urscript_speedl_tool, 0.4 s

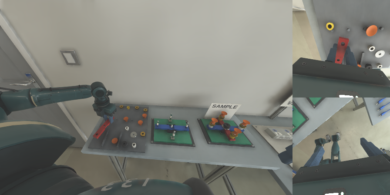R 380 248 70, 0 100 0, 91 0 -42, 110. L -217 449 373, 0 100 0, 94 0 -35, 25. Base. Camera 506, 0 61 80, 100 0 0

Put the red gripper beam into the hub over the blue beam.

speedl(in_tool([0.000, 0.000, 0.000, 0.00, 0.00, 0.00]), a=5) # right
rq_move(0) # right
speedl(in_tool([0.062, 0.169, -0.129, 0.00, 0.01, -0.15]), a=5) # left
rq_move(254) # left
set_base([0.000, 0.000, 0.000])
